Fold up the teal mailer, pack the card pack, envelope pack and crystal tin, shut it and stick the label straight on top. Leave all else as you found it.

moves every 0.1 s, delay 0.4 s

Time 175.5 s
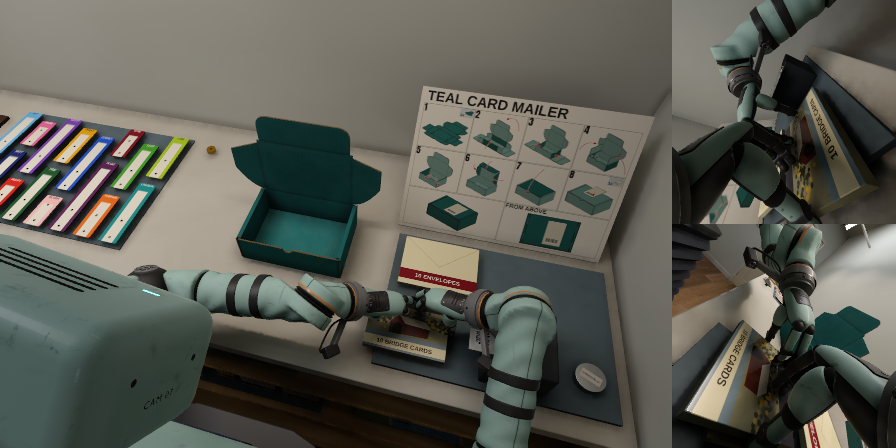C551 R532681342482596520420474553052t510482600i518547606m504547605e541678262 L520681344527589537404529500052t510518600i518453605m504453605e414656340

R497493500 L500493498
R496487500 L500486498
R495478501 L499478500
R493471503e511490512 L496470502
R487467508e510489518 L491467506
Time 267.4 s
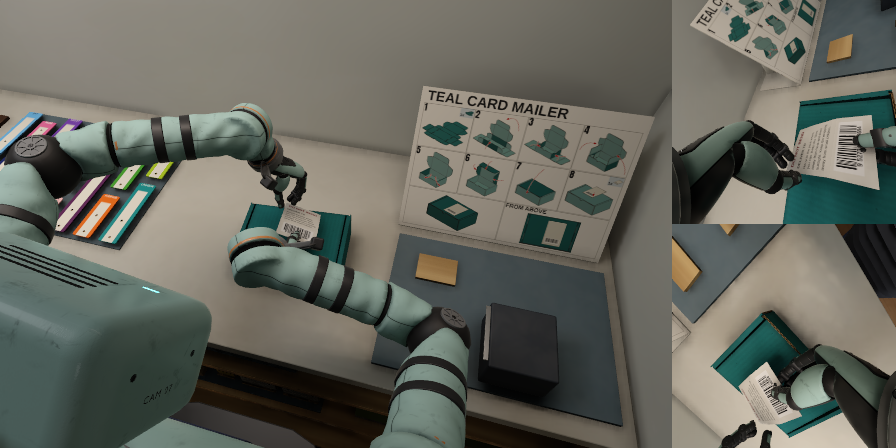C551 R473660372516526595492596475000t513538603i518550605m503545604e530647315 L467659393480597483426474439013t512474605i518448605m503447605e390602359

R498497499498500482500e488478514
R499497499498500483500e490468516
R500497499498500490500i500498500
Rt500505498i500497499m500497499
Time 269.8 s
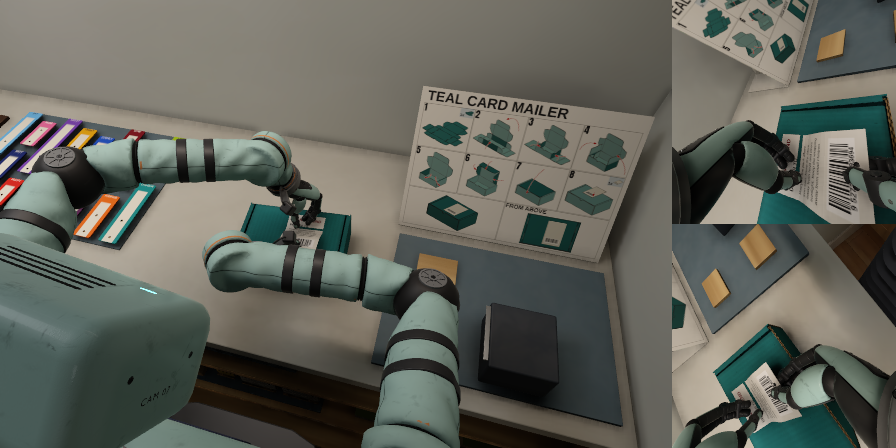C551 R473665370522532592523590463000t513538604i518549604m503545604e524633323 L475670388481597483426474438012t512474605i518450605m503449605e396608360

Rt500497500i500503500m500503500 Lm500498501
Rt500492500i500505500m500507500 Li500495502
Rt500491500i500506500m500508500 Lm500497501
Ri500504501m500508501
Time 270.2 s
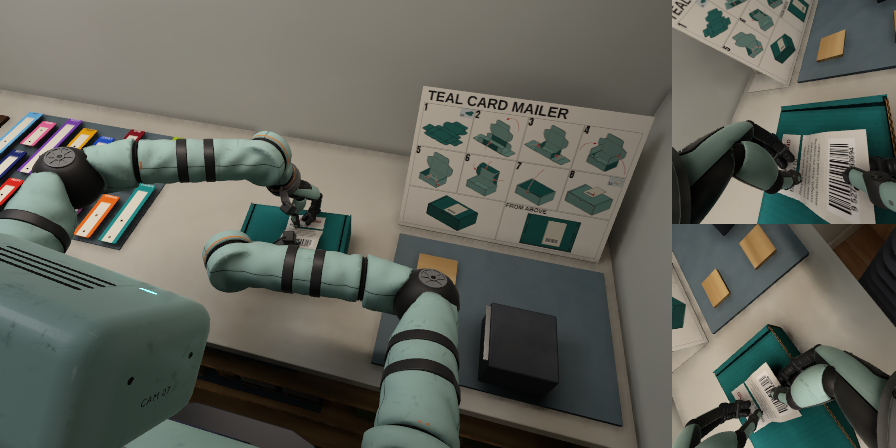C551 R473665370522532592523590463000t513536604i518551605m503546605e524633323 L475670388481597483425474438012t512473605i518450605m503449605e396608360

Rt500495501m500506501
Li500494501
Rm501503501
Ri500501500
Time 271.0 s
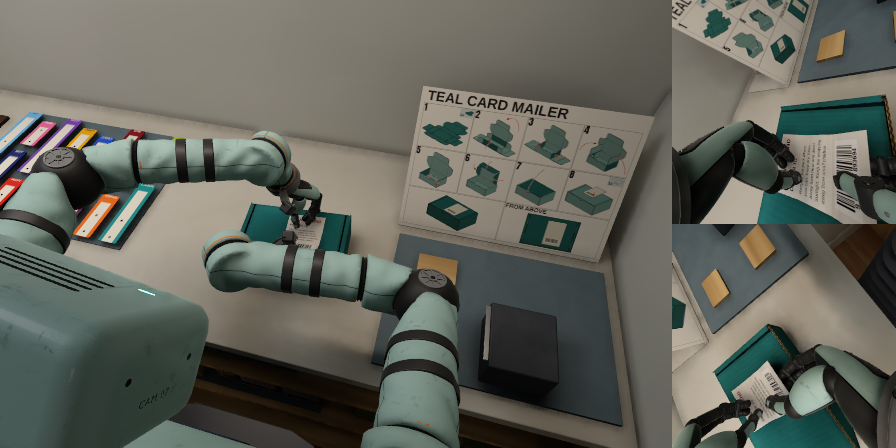C551 R472665370522532592523590463018t513525605i518557605m503555605e524633323 L475670388481597483425474438013t512473605i517449605m503447605e396608360

R500499494i500501500
R499498489m499500500
R498496485i500499500 Li500493502
R497495481i500497500m499499499e500485504
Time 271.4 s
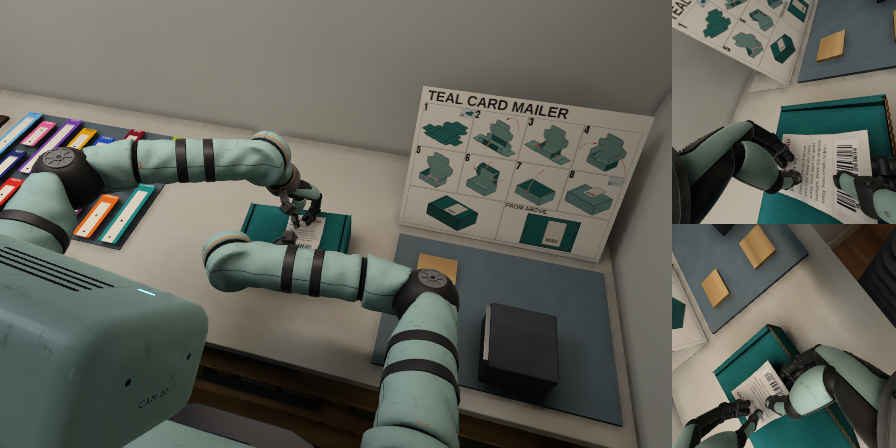C551 R472665369522532592523590463019t513525605i518558605m504555606e524633323 L474670388481597483425474438013t512473605i518448605m504447605e396608360

R497495479i500496500m500498499e499478506
R498496485i500496500e499484505
R500498493
R501499497 Lm500499502
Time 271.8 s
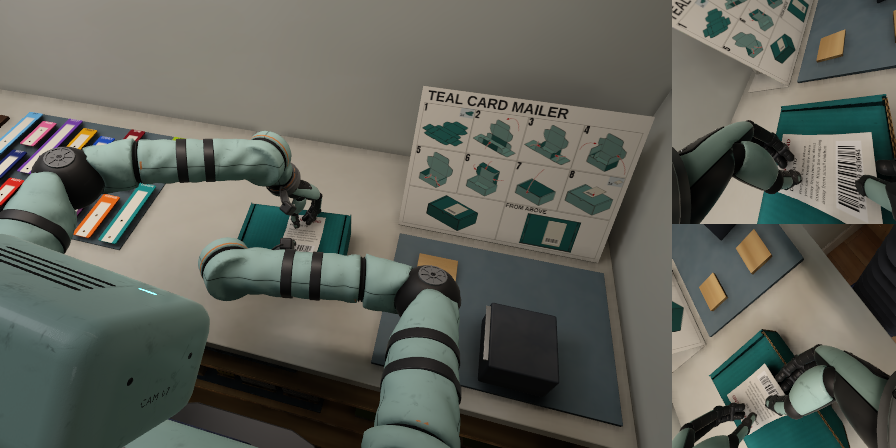C551 R472664364522532592523590464019t513525605i518558605m503555606e524629324 L474670388481597483425474438013t512473605i518448605m504448605e396607360

hold
Lm500499501
hold
R501498499t500498500i500502500m500502500
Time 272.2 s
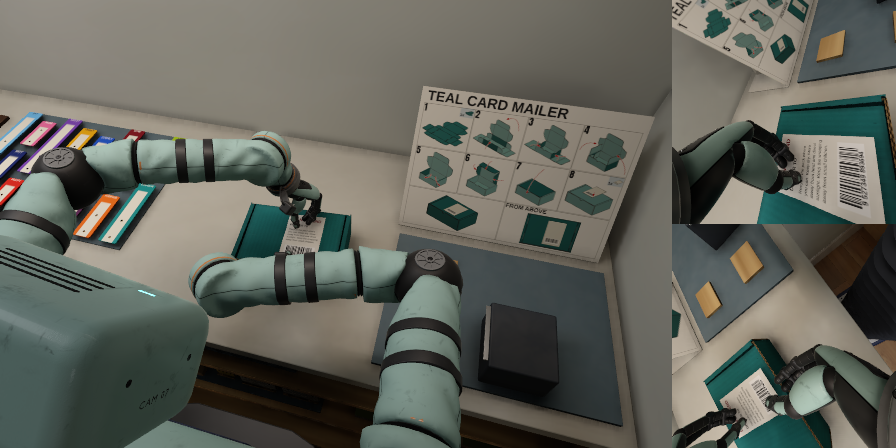C551 R471663359522531592524590464016t513525605i518554605m503554605e524624325 L474670388481597483425474438013t512473605i518448605m503447605e396608360

R508496495t500492500i500508500m500508500
R518493491t500487500i500513500m500513500 Li501493502
R531490486500501501500t500483500i500517500m500517500 L499502497
R542487484499502502500t500482500i500518500m500518500e542491485 L499502494
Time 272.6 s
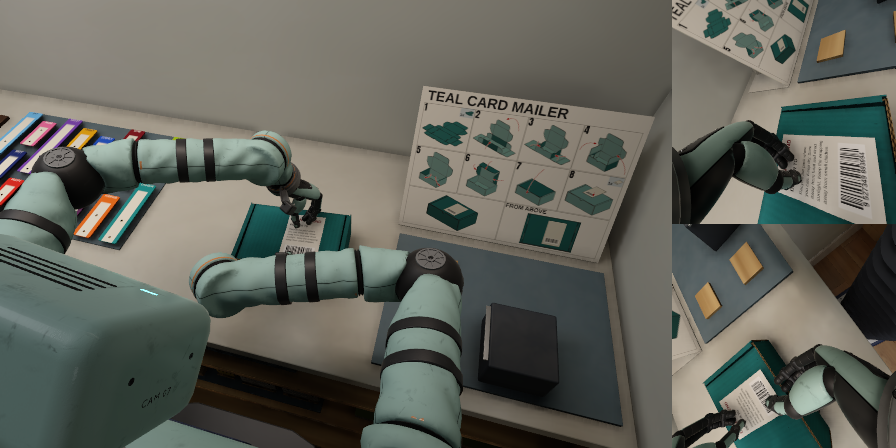C551 R471663359522532592524590463016t513525605i518554605m503554605e524624325 L475670388481597483425475438013t512473605i518448605m504448606e396608360

R548485491498507506500t500481500i500518500m500518500e549496478 L498502484500500501500
R549483500497512512500t500481498i500516499m500518500e551500472 L497503473m500501499
R549482506497515516500i500511498e549502467 L496503466i500496501
R549481510497516517500e543501465 L494503463i500497500
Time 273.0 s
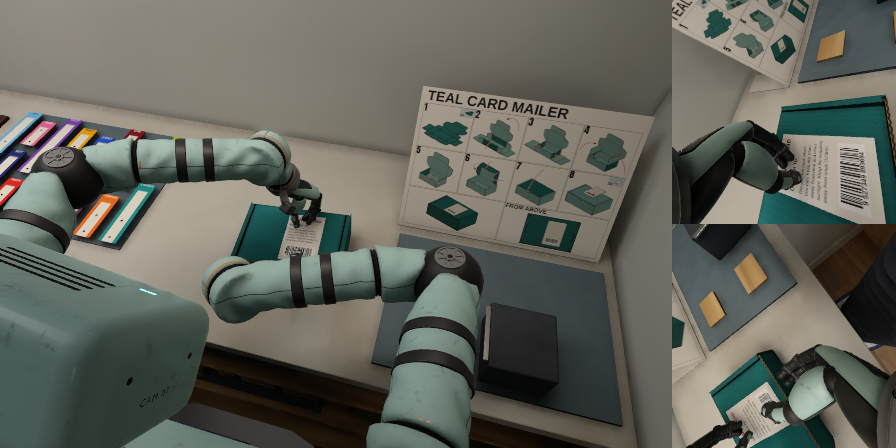C551 R479661355522532592523590464040t513514605i518566606m503566605e532621323 L474669388481597484425475438014t512473605i518447606m504447606e396607360

R547481511496516516500e536500466 L491503466i501498500
R543483510496515515500 L487502475i501499500
R529488506498511511500 L485501492i501500500
R515493503499506505500 L485501509i500501500
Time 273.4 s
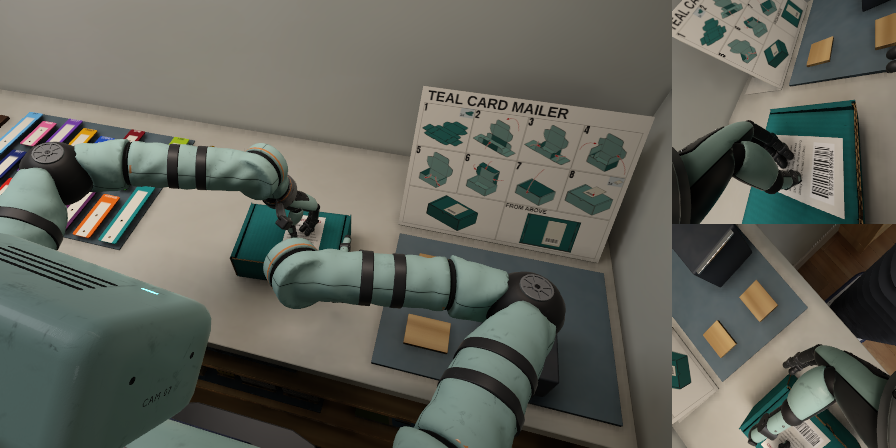C551 R503653354531541586496591458081t513491604i518587605m503589605e558619306 L473669377481597484426475438015t512473605i518444607m504448605e391604360

R505496502 L491501524i500501500
R500498501500501500500 L498500533i499501500
L503500535
L506500534
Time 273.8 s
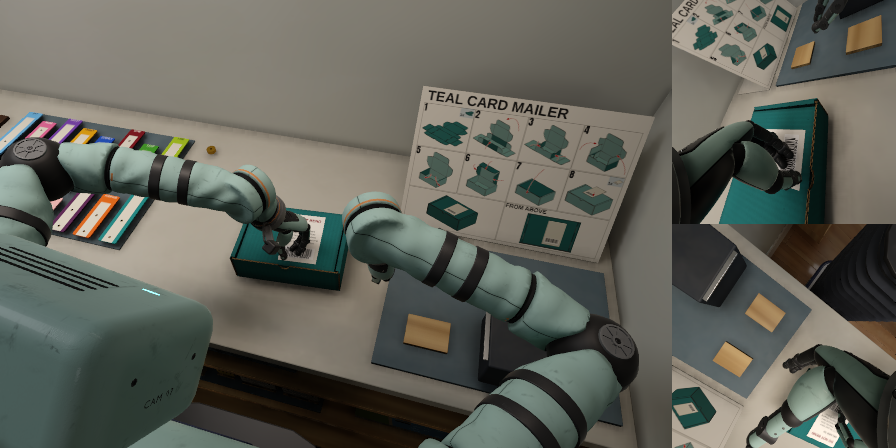C551 R520648357537552577470585457081t513489603i518585605m503589605e567618296 L468670370480597484425475438014t512473605i519445606m504448605e386603359

R500498499 L512500524i500496501
L519500513m500498501
L524500502i500494502
L525500492i501493502m500496502
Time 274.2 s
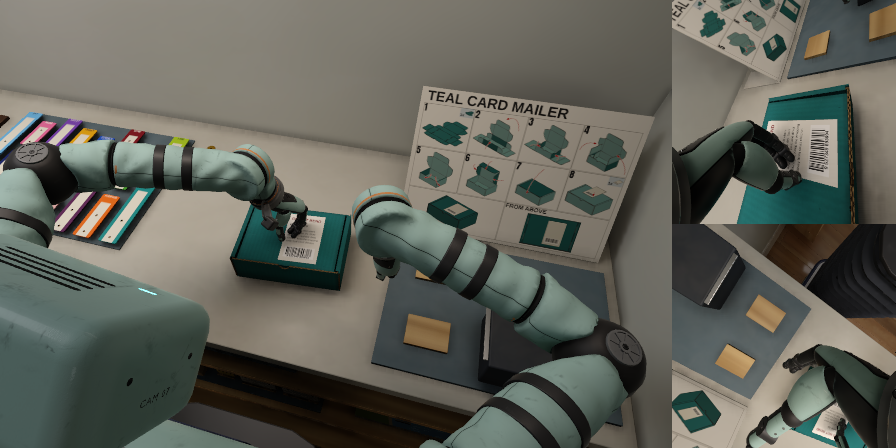C551 R520648357538552576469585457081t513489603i518585605m503589605e567618296 L469670384480596483426474439011t512473605i518450605m504449605e390606360

L515500480i501493502
L504501469i501493501
L497501464i501493501
L494500463
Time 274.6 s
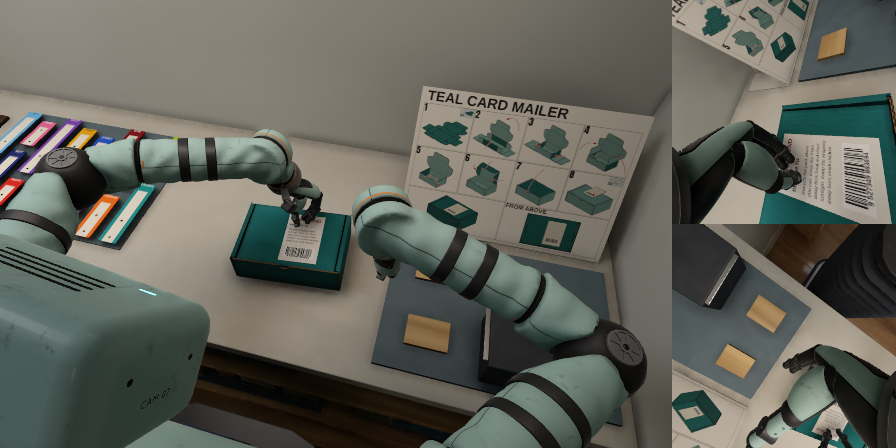C551 R520648357538552576469585457081t513489603i518585605m503589605e567618296 L476670389480596483426474438010t512473605i517451605m504450604e398608359

L494497467
L495492472i500498501m500501500
L497482483i500502500m500501499
L498476493i499505499
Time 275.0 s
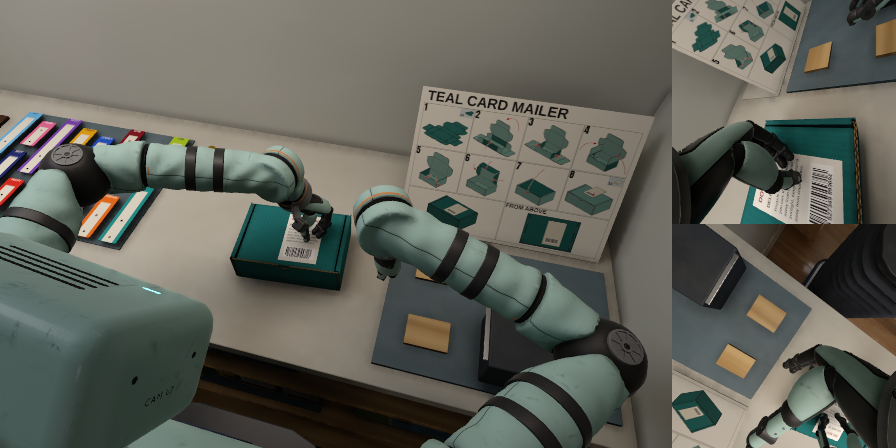C551 R521648357538552576469585457081t513489603i518585605m503589605e567618296 L480670378480597484426475438014t512473605i518447605m504447606e399605359

L499482498
L499492499
Li500501500
hold
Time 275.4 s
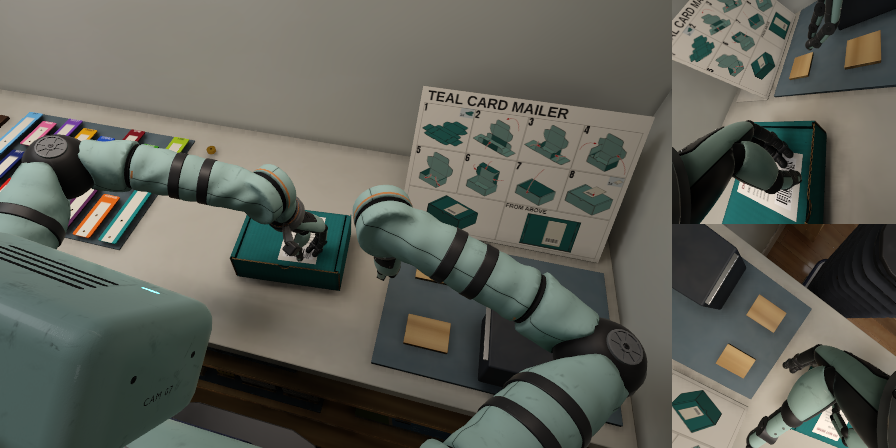C551 R521648357538552576469585457081t513489603i518585605m503589605e567618296 L478665366480597484426475438015t512473605i518444606m504447605e395599359

hold
hold
hold
R498499499
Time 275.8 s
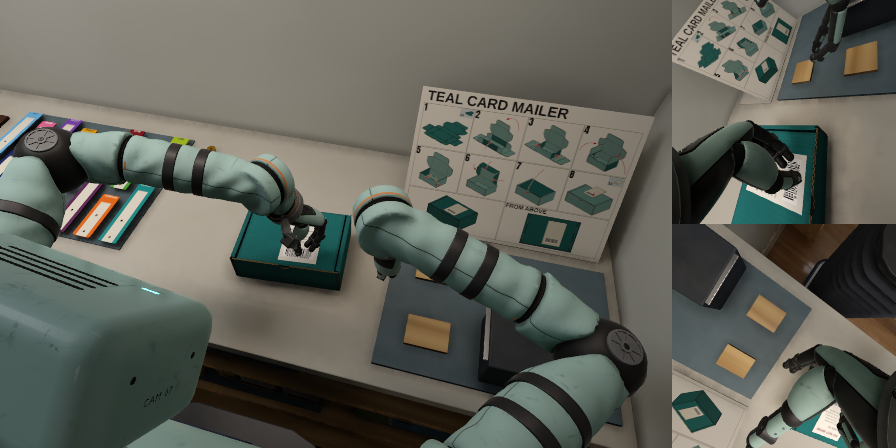C551 R521648357538552576469585457081t513489603i518585605m503589605e567618296 L477662366480597483426474438014t512474605i518447605m504447605e395598359

L498498499
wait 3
L494497501t500505500i500495500m500495500
L487495503t500511500i500490500m500490500
L479492505499499501500t500515500i500485500m500485500
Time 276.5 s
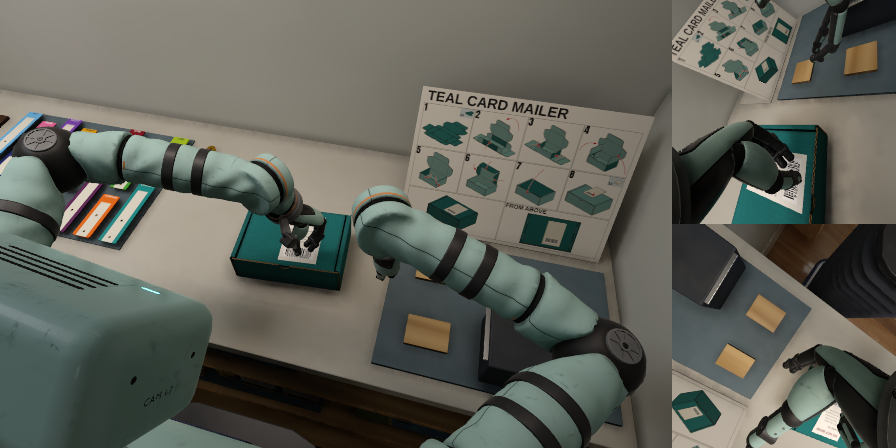C551 R520648357538552576469585457081t513489603i518585605m503589605e567618296 L477662366480597483426474438013t512474605i518448605m504447605e395598359

L472489508499498501500t500518500i500483500m500483500
L469488508499498501500t500518500i500482500m500482500
L469488508499499501500t500519499i500482500m500482500
L469488509499499501500t501517498i500484499m500483500
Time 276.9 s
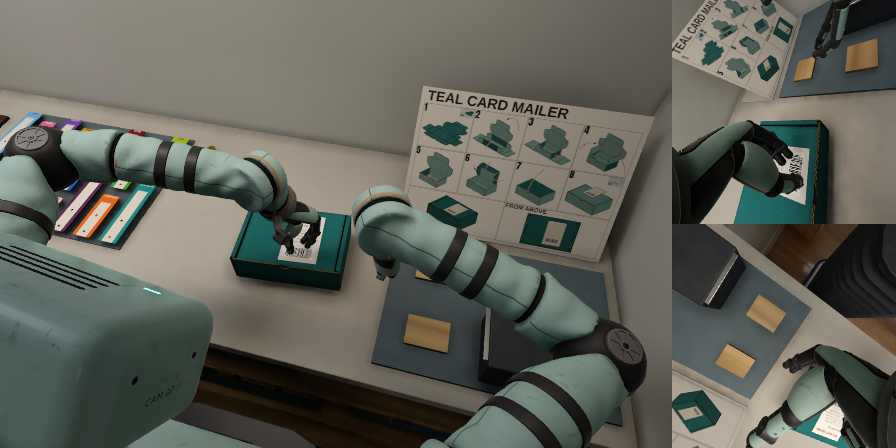C551 R520648357538552576469585457081t513489603i518585605m503589605e567618296 L472660368479596483426473438032t512483605i518438606m504438605e390597359

L469489509499499502500
L469488508498498502500
L470488508
L470488508499499501500
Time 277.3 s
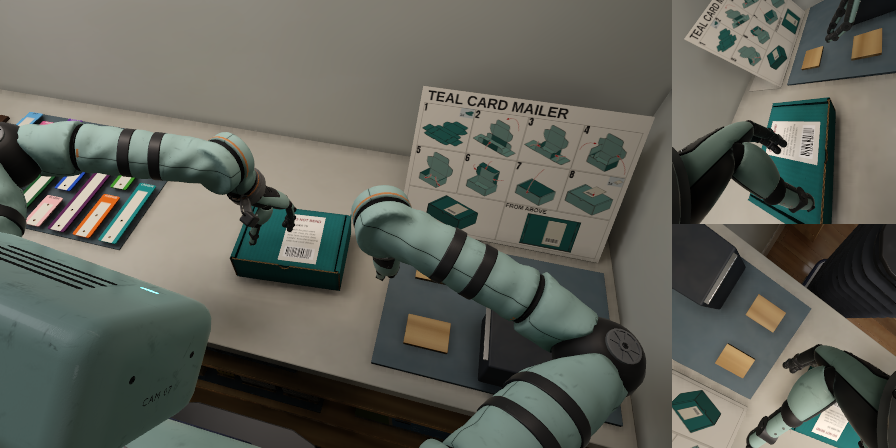C551 R520648357538552576469585457081t513489603i518585605m503589605e567618296 L459655373479596481428472437077t512505605i518415605m503416606e378594357

L470488508499499502500
L469488509499498502500
L469488509
L470488508499499501500
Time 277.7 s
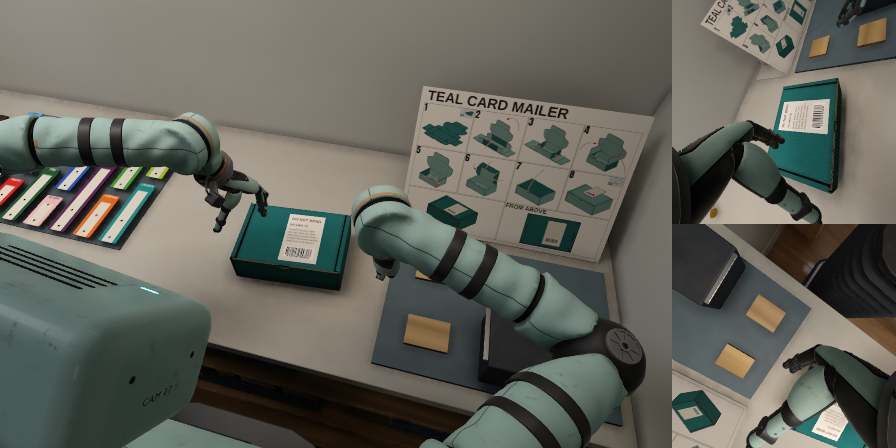C551 R520648357538552576469585457081t513489603i518585605m503589605e567618296 L445650377478595479430470436081t513510603i518413605m503410605e366592353

L471488508499498501500
L475490507
L481492505499499501500
L489495502
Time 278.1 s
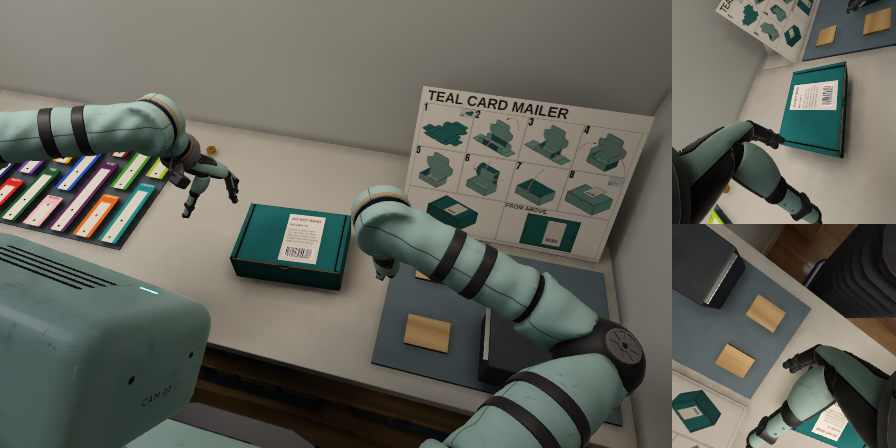C551 R520648357538552576469585457081t513489603i518585605m503589605e567618296 L431646382477595477432468435081t513510603i518413605m503410605e357590349

L496497500500500501500
hold
hold
hold
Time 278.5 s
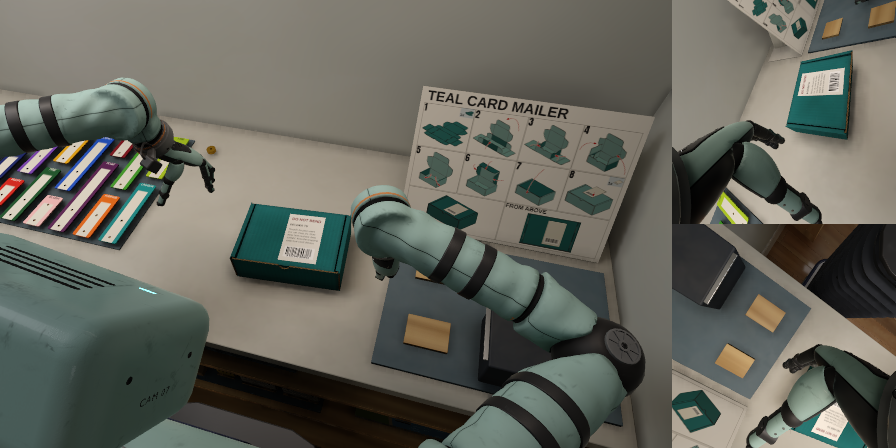C551 R520648357538552576469585457081t513489603i518585605m503589605e567618296 L423643385477594476433466434081t513510603i518413605m503410605e353589346

hold
hold
L501499499
hold
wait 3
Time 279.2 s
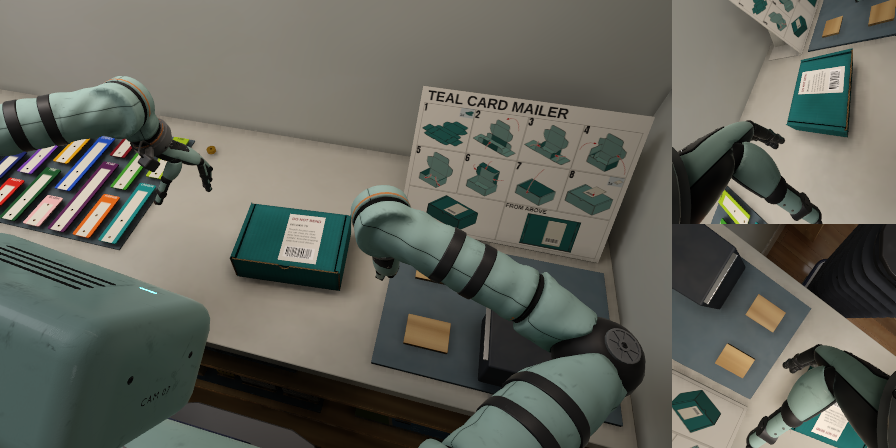C551 R520648357538552576469585457081t513489603i518585605m503589605e567618296 L423643385476594476433466434081t513510603i518413605m503410605e352589345

hold
hold
hold
hold
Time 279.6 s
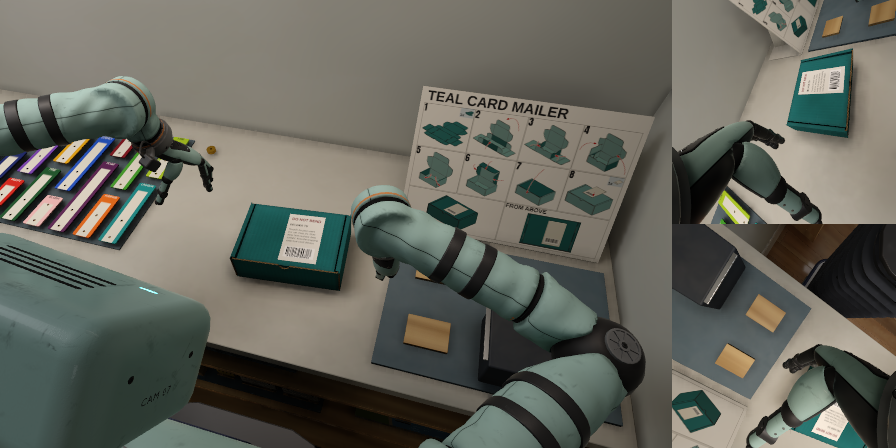C551 R520648357538552576469585457081t513489603i518585605m503589605e567618296 L423643385476594476433466434081t513510603i518413605m503410605e352589346

hold
hold
hold
